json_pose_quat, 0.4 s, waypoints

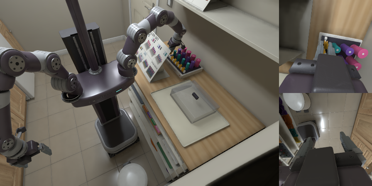R 322 -432 143, 0 0 -100, 0 -100 0, 94. L -41 656 120, -29 3 -96, 10 100 0, 16. Base. Camera 705 -101 840, -53 31 -79, 51 86 0
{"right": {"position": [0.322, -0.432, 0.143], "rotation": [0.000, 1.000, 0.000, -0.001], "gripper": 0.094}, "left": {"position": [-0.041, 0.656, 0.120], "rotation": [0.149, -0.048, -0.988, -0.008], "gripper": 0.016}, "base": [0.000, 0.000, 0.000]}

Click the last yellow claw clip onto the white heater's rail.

{"left": {"position": [-0.038, 0.655, 0.106], "rotation": [0.149, -0.053, -0.987, -0.009], "gripper": 0.000}}
